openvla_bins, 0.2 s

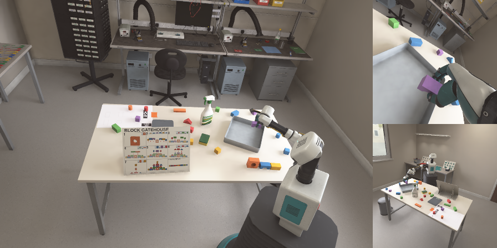R 540 0 1867, -10 77 63, 20 -61 77, 31, tips 15 23 124, 24 68 126, 7 68 125, -10 42 56, -22 42 51. Base. Camera 1256, 10 -77 -63

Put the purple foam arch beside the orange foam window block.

128 128 128 128 128 128 41 128 128 128 128 128 128 128 128 128 128 128 128 128 128 128 99 162 136
